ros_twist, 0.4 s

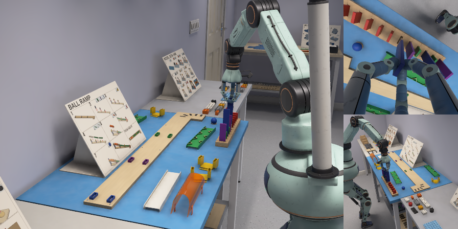R 287 -494 169, 0 0 -100, 0 100 0, 2, tips 0 -12 146, 5 5 146, -5 5 144. Base. Camera -7 1372 679, 28 -91 -30, -95 -30 2

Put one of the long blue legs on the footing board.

twist: {linear: {x: 0.033, y: 0.054, z: 0.192}, angular: {x: 0.00, y: 0.00, z: -0.11}}
gripper: {position: 0.030}
thumb: {thumb_x: 0.000, thumb_y: 0.000, thumb_z: 0.000}
index: {index_x: -0.005, index_y: 0.002, index_z: -0.005}
middle: {middle_x: 0.000, middle_y: 0.000, middle_z: 0.000}
cmd_vel: {linear: {x: 0.000, y: 0.000}, angular: {z: 0.000}}
